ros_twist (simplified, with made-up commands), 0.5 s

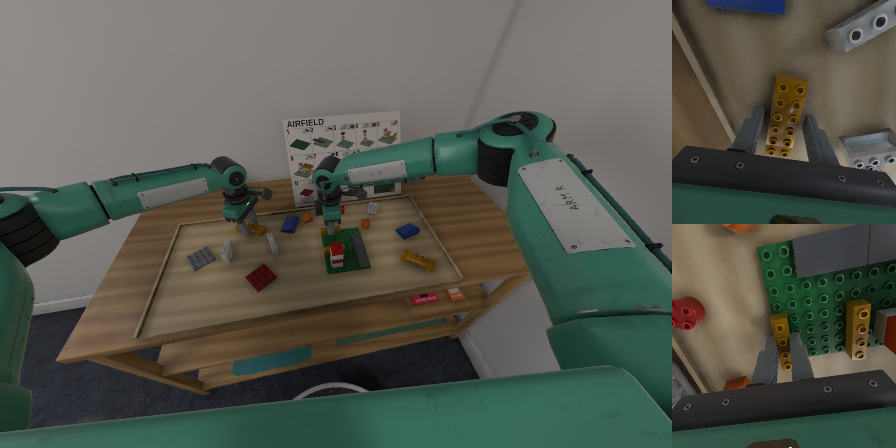R 625 -32 32, 0 0 -100, -100 -8 0, 14. L 661 232 26, 0 0 -100, -95 32 1, 45. Base. Camera 136 -6 572, 68 -6 -73, -9 -100 0

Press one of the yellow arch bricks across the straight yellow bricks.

right_twist: {linear: {x: 0.000, y: 0.000, z: 0.000}, angular: {x: 0.00, y: 0.00, z: 0.00}}
right_gripper: {position: 0.029}
left_twist: {linear: {x: -0.001, y: 0.000, z: 0.000}, angular: {x: 0.00, y: 0.00, z: 0.00}}
left_gripper: {position: 0.019}
cmd_vel: {linear: {x: 0.000, y: 0.000}, angular: {z: 0.000}}
